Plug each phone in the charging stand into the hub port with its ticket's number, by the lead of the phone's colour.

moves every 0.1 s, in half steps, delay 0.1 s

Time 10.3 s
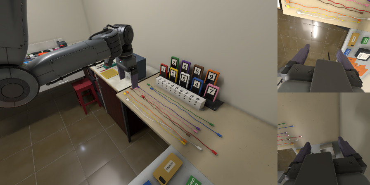C539 R644593292500600500564500423094e562541255 L479592378500600500563500423094e421543309

hold
B500502501
B500506505
B500512511
B500519517
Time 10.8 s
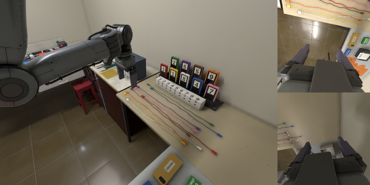C539 R643592295500600500564500423094e561541256 L477593379500600500564500423094e420543309

B500526522
B501532526
B502537531
B503542535
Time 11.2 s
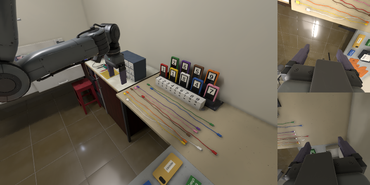C539 R634593316500600500570500428094e556541270 L462592388500600500570500428094e412543314

B505547539
B507553542
B509557545
B511560547
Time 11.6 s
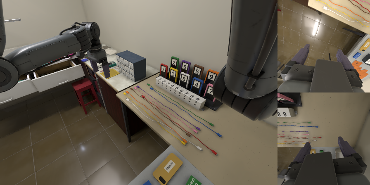C539 R616592353500600500578500437094e545541296 L437592403500600500578500437094e396543322

B514562549
B517564550
B520565550
B522564550
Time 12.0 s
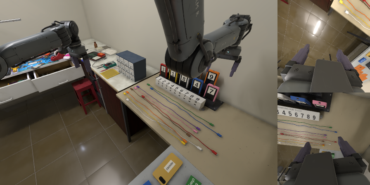C539 R589593399500600500587500450094e527541330 L404592421500600500587500450094e377543334

B525563550
B527561548
B528558546
B528553544
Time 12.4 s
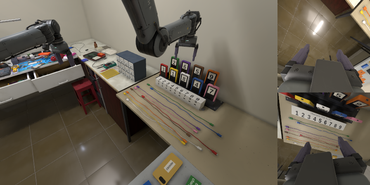C539 R558593444500600500593500464094e506541367 L371592438500600500593500463094e357543348

B528548541
B528544537
B526539533
B523534529
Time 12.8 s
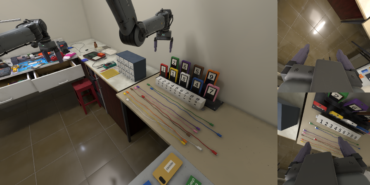C539 R530593478500600500597500475094e488541397 L346592450500600500597500475094e342543359

B519528524
B515522519
B511516514
B507510509
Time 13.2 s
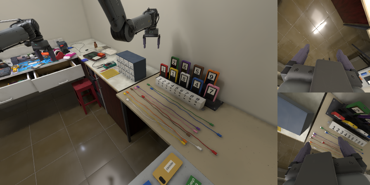C539 R513593497500600500598500482094e475541414 L331592457500600500598500482094e333543366

hold
hold
hold
hold
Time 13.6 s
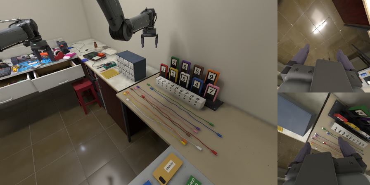C539 R511593499500600500599500483094e472541418 L329592457500600500599500483094e331543367

hold
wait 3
R499498505502500499500
R499494514502500496500
R497488523505500493500
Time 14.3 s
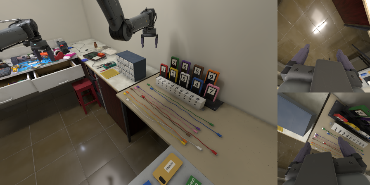C539 R510592500500600500599500483094e472541418 L329592457500600500599500483094e331543367

R495484531507502489500
R493482539509502488500
R491478547513502486500
R485474553514500485500
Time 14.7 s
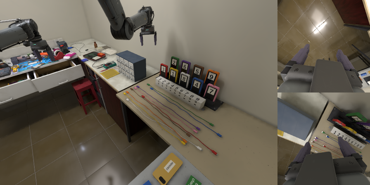C539 R509589507508600505598493482094e474540419 L329592457500600500599500483094e331543367

R478474557516500484500e522486515
R474474562519500484500e527484514
R465476560521500485500e524486514
R455480558522500487500e524486514
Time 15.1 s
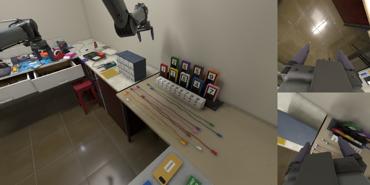C539 R505584519520596517597483480094e479538422 L329592457500600500599500483094e331542367

R448484554522498490500e526482513
R449486548524496493500e530480512
R454486543525494495500e541476511
R467482535525492495500e553470508
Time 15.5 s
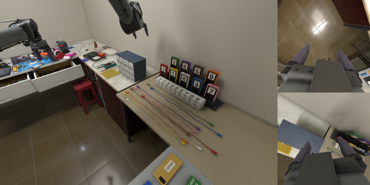C539 R495580532529590533595478478094e485534424 L329592457500600500599500483094e331542367

R482478524525488495500e567462503
R493484508521486500500e577454497
R495494491514486504500e576448495
R479500480507482505500e566446498
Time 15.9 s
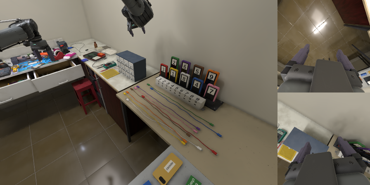C539 R490576537529582550596478481094e499526425 L329592457500600500599500483094e331543367

R446498478503474505500e551446507
R413494479500466504500e533448520
R394492474498460504500e522450529
R396500461493460504500e515452530
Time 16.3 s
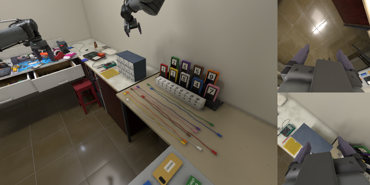C539 R479575533516580558598481499094e511514427 L329592457500600500599500483094e331542367

R409508447488462503500e513452527
R422516434484464500500e511450526
R438522425483464498500e508450525
R454528418479466496500e509452523
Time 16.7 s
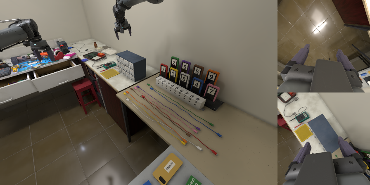C539 R458577522499585553595484528094e514503432 L329592457500600500599500483094e331542367

R473530409476472495500e507456519
R489528409474476495500e507456517
R505528409474478495500e508454514
R515526410475482494500e507456512
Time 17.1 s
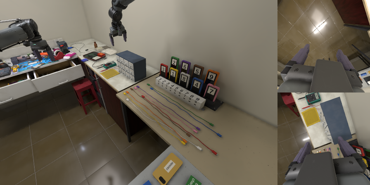C539 R451584502491593537586488550094e516493436 L329592457500600500599500483094e331543367

R523522412476486491500e507464508
R529518418476490491500e504468507
R533514425477492493500e506464506
R533510434480494493500e505470504
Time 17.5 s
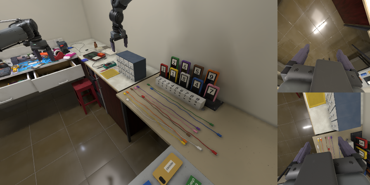C539 R456589483494598518579494561094e518485438 L329592457500600500599500483094e331543367

R531506442482496492500e504478502
R527504452484498493500e502480503
R523504461488498495500e503484501
R518502471491498496500e501488502
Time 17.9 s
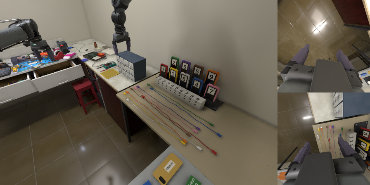C539 R463590470498600505577498564094e519479439 L329592457500600500599500483094e331543367

R511500482e498490504
R505500493497500499500e498498501
hold
hold
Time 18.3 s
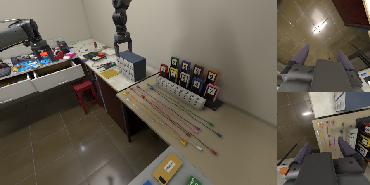C539 R465590465500600500576500565094e519477439 L329592457500600500599500483094e331543367

hold
hold
R500502500 L500502500
R500508500e498508501 L500508500e500508500
R500518500e498518501 L500518500e500520500
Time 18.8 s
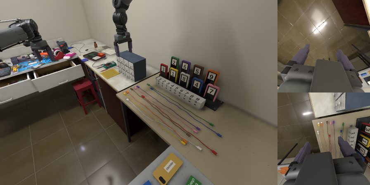C539 R465591465500600500576500565094e519478439 L329593457500600500599500483094e331543367

R499528498e500528500 L500526500e500530500
R499534498e500536500 L500534500e500536500
R500542500e498542501 L500542500e500540500
R501550502e498548501 L500550500e502542499
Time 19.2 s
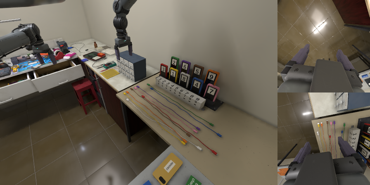C539 R465598465500600500576500565094e519483439 L329600457500600500599500483094e331548367

R500552500e498548501 L500552500e503542501
R500544500e498544501 L500544500e500542500
R500542500e500542500 L500542500e500542500
R500542500e500544500 L500542500e500542500
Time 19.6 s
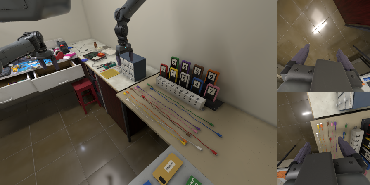C539 R465608465500600500576500565094e518493439 L329610457500600500599500483094e331558367

R500540500e500542500 L500540500e500542500
R500540500e500540500 L500540500e500542500
R500542500e500542500 L498542501e500542500
R500540500e500542500 L500540500e500542500
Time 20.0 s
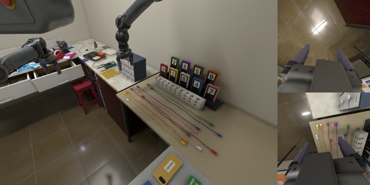C539 R465618465500600500576500565094e519503439 L329620457500600500599500483094e331567367

R500540500e500542500 L500540500e500542500
R500542500e500542500 L500544500e500542500
R500542500e500542500 L500542500e500542500
R500542500e500542500 L500540500e500542500
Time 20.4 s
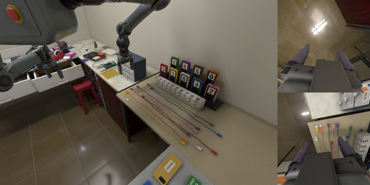C539 R465627465500600500576500565094e519512439 L329629457500600500599500483094e331576367

R500542500e500542500 L500540500e500542500
R500542500e500542500 L500542500e500542500
R500540500e500542500 L500542500e500542500
R500542500e500542500 L500542500e500542500
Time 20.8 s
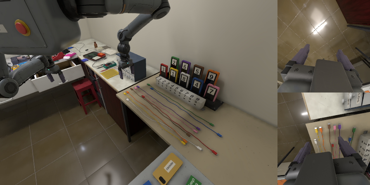C539 R465636465500600500576500565094e519521439 L329638457500600500599500483094e331586367

R500542500e500542500 L500542500e500542500
R500542500e498542501 L500542500e500542500
R500542500e500542500 L500542500e500542500
R500542500e500542500 L500542500e500542500
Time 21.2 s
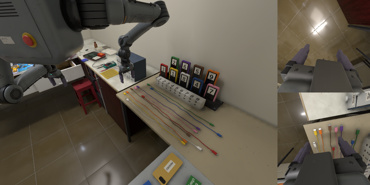C539 R465646465500600500576500565094e519531439 L329648457500600500599500483094e331595367

R500538500e500540500 L500538500e498542501
R500530500e502536499 L500530500e496542500
R500522500e502526499 L500522500e496534500
R500512500e500514500 L500512500e498518501
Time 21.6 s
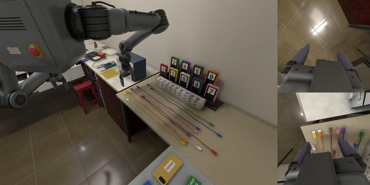C539 R465653465500600500576500565094e519539439 L329655457500600500599500483094e331604367

hold
hold
hold
hold
R500506500500500500460
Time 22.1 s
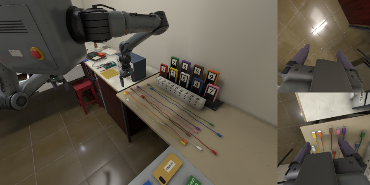C539 R465654465500600500576500565094e519541439 L329656457500600500599500483094e331606367

R500510500500500500460 L500502500
R501514497500500500460
R501518497500500500460
R500522500500500500460
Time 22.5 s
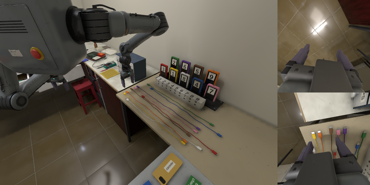C539 R465656465500600500576500565070e519542439 L329656457500600500599500483094e331606367

R500524500502500499460
R500524500502500499473
R499522498
R500516500
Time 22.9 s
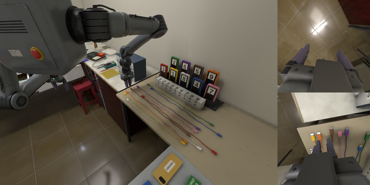C539 R465662465500600500576500565022e517545439 L329656457500600500599500483094e331606367

R500510500
hold
hold
hold
R502504496
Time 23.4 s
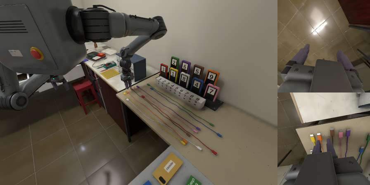C539 R465663465500600500576500565022e517547439 L329656457500600500599500483094e331606367

R504510491
R507518480
R507522473
R507526468497500499500
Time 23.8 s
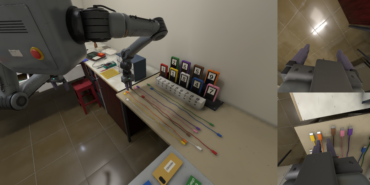C539 R466666462500600501576499565022e518548438 L329656457500600500599500483094e331606367

R507530468
R499530487e502528487
R490524503e494530494
R483514515e486516508
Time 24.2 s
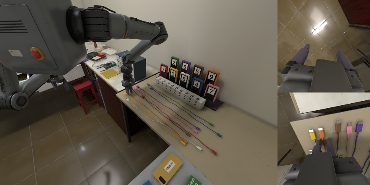C539 R467672457500600499576500565022e518553436 L329656457500600500599500483094e331606367

R482504520
R487500517
R493500508
R498500504
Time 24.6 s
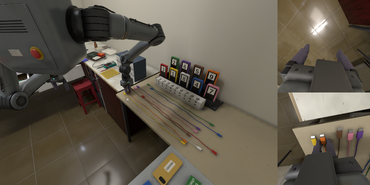C539 R463673461501600499576500565022e515555438 L329656457500600500599500483094e331606367

hold
hold
hold
R500500500500500500479
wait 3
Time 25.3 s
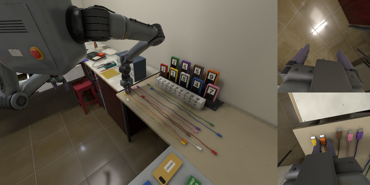C539 R463673461500600499576500565021e515555438 L329656457500600500599500483094e331606367

hold
hold
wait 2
R506492499500504500500
R517482497500508500500
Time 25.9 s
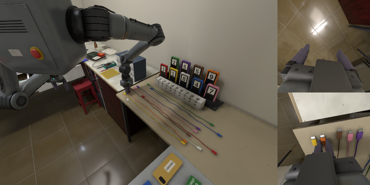C539 R463673461500600499576500564015e515555438 L329656457500600500599500483094e331606367

R534472492500516500500
R551466484500524500500
R571474475500530500500
R586486464500534500500e556474430
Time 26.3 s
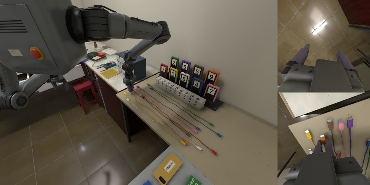C539 R472667459500600500585500553015e521551432 L329656457500600500599500483094e331606367

R592496456500536500500e554476422
R592498456500536500500e548482416
R594500455500536500500e541482416
R594502455500536500500e535480417
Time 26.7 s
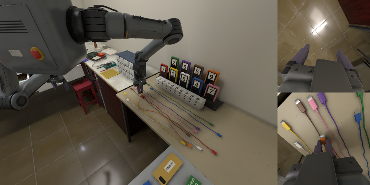C539 R492666449500600499596500528015e533547415 L329656457500600500599500483094e331606367

R594502455500536500500e529480418
R594500455500536500500e522482422
R594500455500536500500e518478427
R594500455500536500500
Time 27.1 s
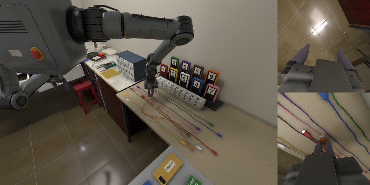C539 R512666438500600499600500500015e539542397 L329656457500600500599500483094e331606367

R592500456500536500500
R592500456499536498500
R594500455499536498500
R595500456502536499500
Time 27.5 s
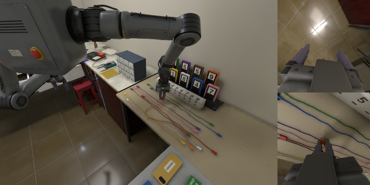C539 R533666428500600499596500473015e541539383 L329656457500600500599500483094e331606367

R595500456502536499500
R594500455500536500500
R592500456500536500500
R590500457500534500500
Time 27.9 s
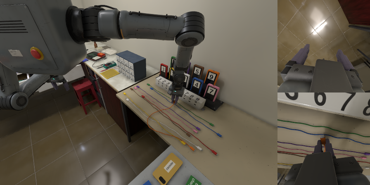C539 R554666418500600500585500447015e540536375 L329656457500600500599500483094e331606367

R585500460499532498500
R577500465499530498500
R563500473500524500500
R548502479500518500500
